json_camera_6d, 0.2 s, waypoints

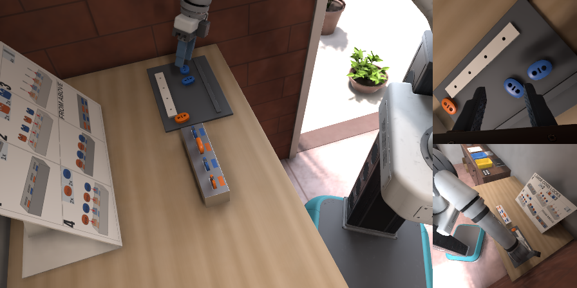R -87 -227 936, -24 75 61, 32 -53 78, 45. Base. Camera 664, -5 -63 -78
{"arm": {"position": [-0.087, -0.227, 0.936], "rotation": [-0.916, -0.386, 0.114, 0.322, -0.532, 0.783], "gripper": 0.045}, "base": [0.000, 0.000, 0.000]}

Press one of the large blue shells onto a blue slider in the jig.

{"arm": {"position": [-0.089, -0.234, 0.965], "rotation": [-0.985, -0.172, -0.022, 0.103, -0.686, 0.720], "gripper": 0.045}, "base": [0.001, 0.000, 0.000]}
